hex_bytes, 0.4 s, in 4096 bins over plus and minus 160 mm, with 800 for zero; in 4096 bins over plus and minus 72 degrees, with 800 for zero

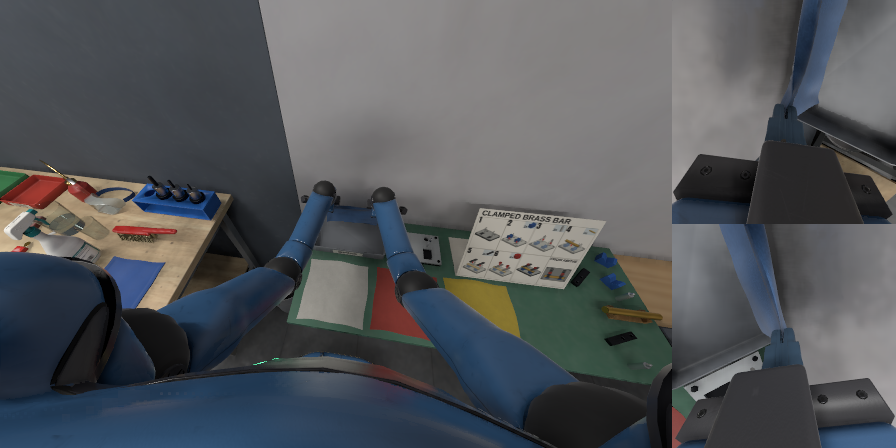R 172 743 607, 8 87 50, 13 -50 86, 2. L -22 743 638, 7 87 50, -13 50 -86, 2. Base. Head 9 54. Camera 1731, 0 81 58, 100 0 0

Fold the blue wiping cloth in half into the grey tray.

7FC7C58BF800800800FFF7F583C8BE800800800FFF800800800800800
